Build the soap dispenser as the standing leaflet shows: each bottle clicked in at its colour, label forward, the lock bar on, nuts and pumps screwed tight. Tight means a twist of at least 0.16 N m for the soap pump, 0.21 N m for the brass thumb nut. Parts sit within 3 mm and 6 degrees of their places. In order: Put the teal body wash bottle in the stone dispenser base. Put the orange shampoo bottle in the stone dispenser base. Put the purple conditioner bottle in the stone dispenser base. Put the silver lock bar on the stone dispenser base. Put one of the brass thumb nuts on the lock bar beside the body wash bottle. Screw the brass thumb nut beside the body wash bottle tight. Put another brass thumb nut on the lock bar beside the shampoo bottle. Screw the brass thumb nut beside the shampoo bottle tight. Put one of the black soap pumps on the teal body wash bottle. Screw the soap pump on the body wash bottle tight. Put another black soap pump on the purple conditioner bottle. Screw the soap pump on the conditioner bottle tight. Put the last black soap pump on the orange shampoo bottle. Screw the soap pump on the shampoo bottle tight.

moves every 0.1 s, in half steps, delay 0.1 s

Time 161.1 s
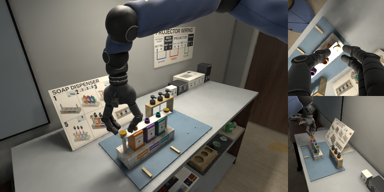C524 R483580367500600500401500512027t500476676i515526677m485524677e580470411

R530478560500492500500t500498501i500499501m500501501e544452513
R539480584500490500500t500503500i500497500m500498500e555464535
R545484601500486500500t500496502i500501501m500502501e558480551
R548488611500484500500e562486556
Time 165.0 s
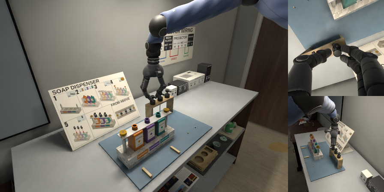C524 R515582441500600500403500475021t500478677i515521678m485522678e622462441

Rt500505500i500495500m500495500
Rt500505500i500494500m500495500
Rt500502499i500498499m500499499
Rt500506497i500495497m500497498
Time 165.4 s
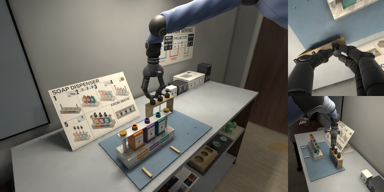C524 R515582441500600500403500475013t500481678i515517679m485517679e622462441

Rt500510495i500492496m500493497
Rt500512495i500490496m500491497
hold
hold
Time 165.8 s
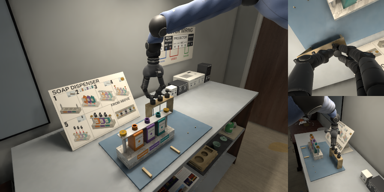C524 R515582441500600500403500475011t500483676i515517678m485517678e622462441

R501480496
R501460496
R499438498
R499422498e505462475
